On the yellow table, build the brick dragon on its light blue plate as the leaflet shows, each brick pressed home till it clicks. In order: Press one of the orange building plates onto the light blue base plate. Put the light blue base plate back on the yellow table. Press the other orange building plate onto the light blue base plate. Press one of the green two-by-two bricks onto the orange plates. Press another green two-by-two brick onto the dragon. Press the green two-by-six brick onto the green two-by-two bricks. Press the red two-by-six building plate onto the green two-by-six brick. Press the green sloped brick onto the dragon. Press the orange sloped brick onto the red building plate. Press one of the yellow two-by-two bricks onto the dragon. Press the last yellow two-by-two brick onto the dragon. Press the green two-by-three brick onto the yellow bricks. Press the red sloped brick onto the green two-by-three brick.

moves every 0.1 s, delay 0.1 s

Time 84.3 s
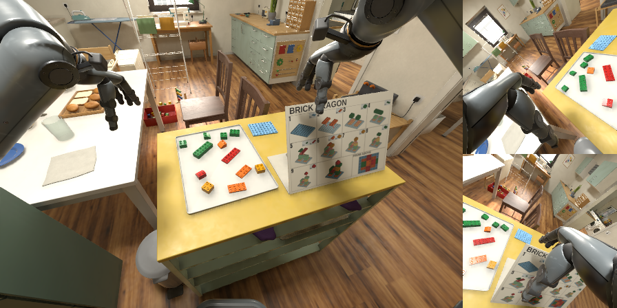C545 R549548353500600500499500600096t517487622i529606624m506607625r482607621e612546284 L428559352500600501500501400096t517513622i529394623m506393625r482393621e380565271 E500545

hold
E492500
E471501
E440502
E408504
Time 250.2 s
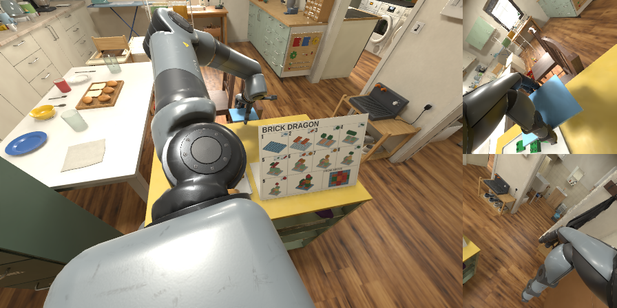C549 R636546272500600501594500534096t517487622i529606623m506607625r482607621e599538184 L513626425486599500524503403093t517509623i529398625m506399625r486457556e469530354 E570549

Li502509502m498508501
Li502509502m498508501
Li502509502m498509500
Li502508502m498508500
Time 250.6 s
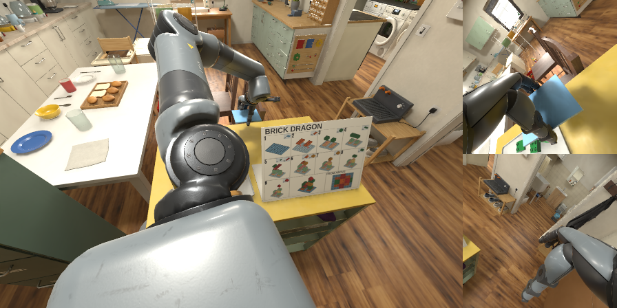C549 R636546271500600501594500533096t517487622i529606623m506607625r482607621e599538183 L515626425486599500523503403093t517509623i529399625m506399626r486457556e470530354 E571549

L503501500i502508502m498508500
L507502500i502508502m498508500
L511505499500501500500i502509502m498508500
L514507499500502500500i502509502m498508501
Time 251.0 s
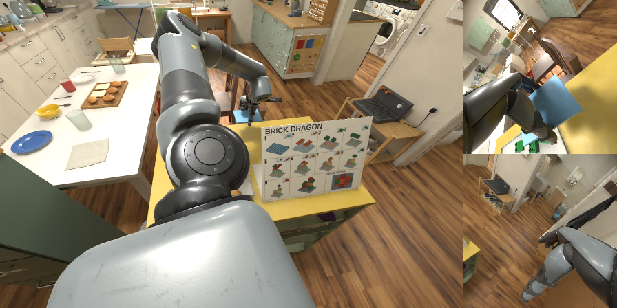C549 R636546271500600501594500533096t517487622i529606623m506607625r482607621e599538183 L517627425486599500522503403093t517508623i529398625m506399625r486457556e472530355 E571549

L517510499500502500500i502509502m498508501
L518513500500502500500i502508502m498508501
L517517500500502500500i502508502m498508500
L516520500500502500500i502508502m498508500
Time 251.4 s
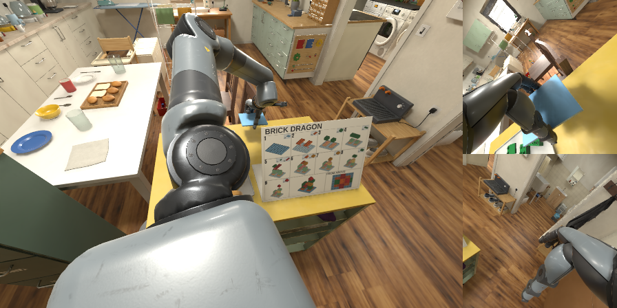C549 R636546271500600501594500533096t517487622i529606623m506607625r482607621e599538183 L524632425485599500519503402093t517508623i529398625m506399626r486457556e479531357 E571549

L514522499500502500500i502509502m498509500
L512524499500502500500i502509502m498508500
L509524499500502499500i502509502m498508501
L507523499501502499500i502508502m498508501
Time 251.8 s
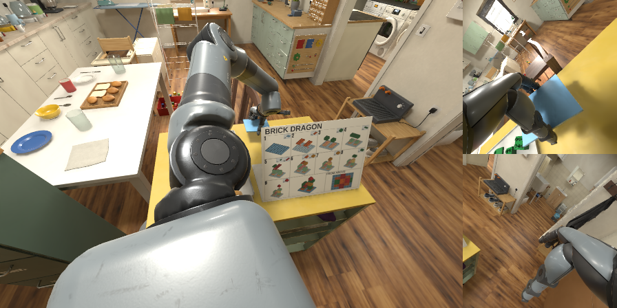C549 R636546271500600501594500533096t517487622i529606623m506607625r482607621e599538183 L530642425485599500517502401093t517509623i529399625m506400625r486457556e488536358 E571549

L504521500i502508502m498508501
L503519500500501500500i502508502m498508500
L502517499i502509502m498509500
L501513499i502509502m498509500
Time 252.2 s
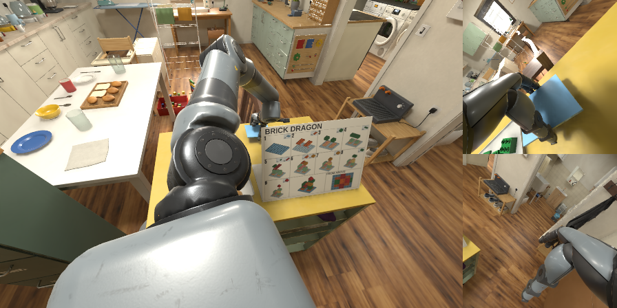C549 R636546271500600501594500533096t517487622i529606623m506607625r482607621e599538183 L532651425486599501515503401093t517508623i529398625m506399625r486457556e494541359 E571549

L500508500i502509502m498508500
Li502508502m498508501
Li502508502m498508501
Li502508502m498508501
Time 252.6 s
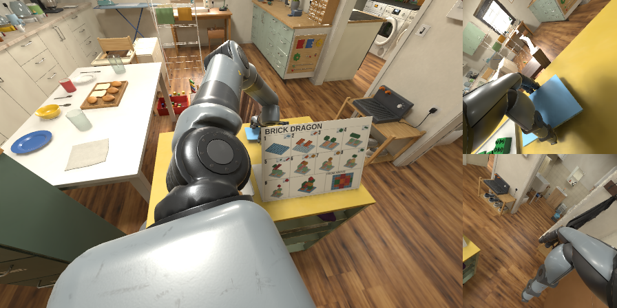C549 R636546271500600501594500533096t517487622i529606623m506607625r482607621e599538183 L532654425486599501515503401093t517508623i529398625m506399625r486457556e496544359 E571549

Li502509502m498509500
L500500500i502509502m498509500
L500502500i502509502m498508500
L500503499i502508502m498508500
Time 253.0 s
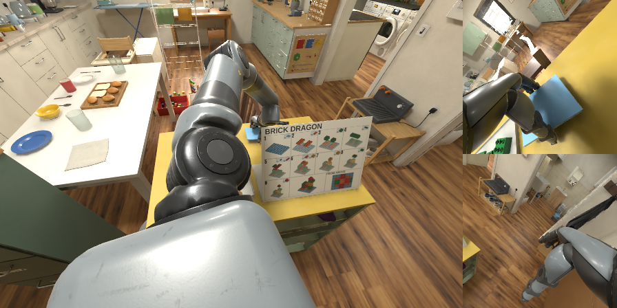C549 R636546271500600501594500533096t517487622i529606623m506607625r482607621e599538183 L532654425486599501515503401093t517509623i529399625m506400625r486457556e496544359 E571549

L500502499i502508502m498508500
L500502500i502508502m498508501
L500502500i502509502m498508501
L500502500i502509502m498508501
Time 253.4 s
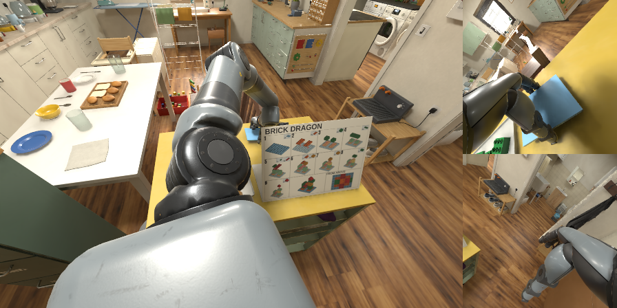C549 R636546271500600501594500533096t517487622i529606623m506607625r482607621e599538183 L532656425486599501515503401093t517508623i529398625m506399625r486457556e497545359 E571549

Li502509502m498509500
L500502500i502508502m498508500
Li502508502m498508500
L499502499i502508502m498508500
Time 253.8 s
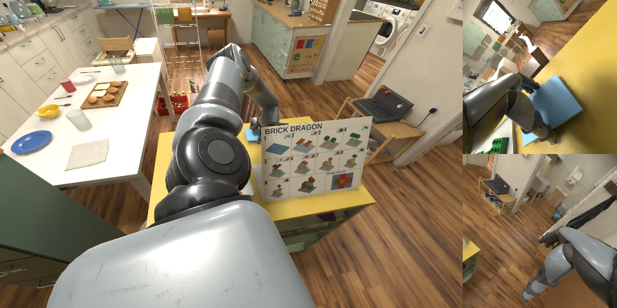C549 R636546271500600501594500533096t517487622i529606623m506607625r482607621e599538183 L532657425486599501515503401093t517508623i529398625m506399625r486457556e498545359 E571549

L499502500i502509502m498508501
L500502500i502509502m498508501
L500502500i502509502m498508501
L500503500i502508502m498508500
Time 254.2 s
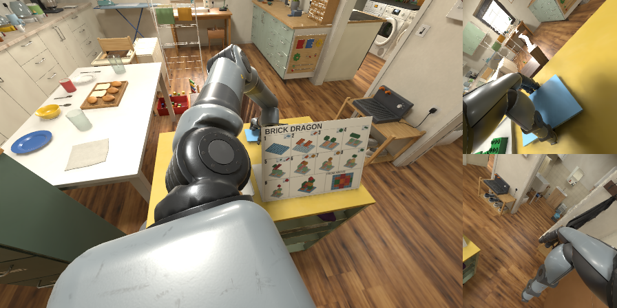C549 R636546271500600501594500533096t517487622i529606623m506607625r482607621e599538184 L532657425486599501515503401093t516509623i529399625m506399626r486457556e498546359 E571549

L500500500i502508502m498508500
Li502508502m498508500
Li502509502m498508500
Li502509502m498508501
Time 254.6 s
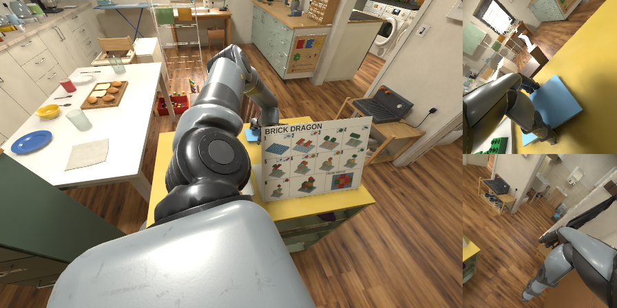C549 R636546271500600501594500533096t517487622i529606623m506607625r482607621e599538183 L532657425486599501515503401093t516509623i529398625m506399625r486457556e498546359 E571549

Li502509502m498508501
Li502508502m498508501
Lt501489502i502506501m499506500
Lt500497501i501502501m500502500
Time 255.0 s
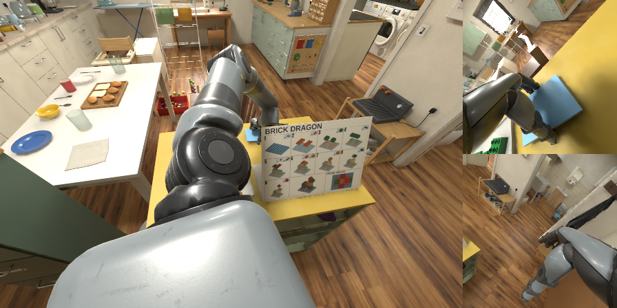C549 R636546271500600501594500533096t517487622i529606623m506607625r482607621e599538184 L532657425486599501515503401093t516509623i529399625m506399626r486457556e498546359 E571549

Lt500501500i500499500m500499500
Lt500501500i500499500m500498500
Lt500501500i500499500m500498500
L500500499t500501500i500499500m500497500
Lt501502499i500497499
